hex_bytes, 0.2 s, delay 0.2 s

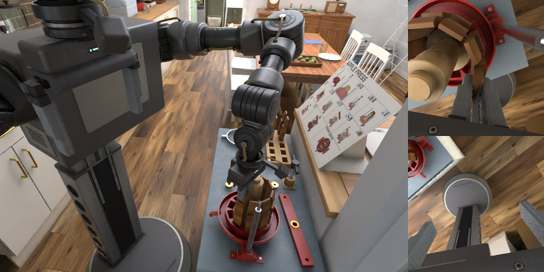R -139 186 279, 0 100 0, -53 0 -85, 110. L 120 529 437, 0 100 -1, -69 0 -72, 11. Base. Camera 1502, 1 60 80, 100 -1 0

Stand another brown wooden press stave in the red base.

8008008008008008000007FF7FC842800800800FFF800800800
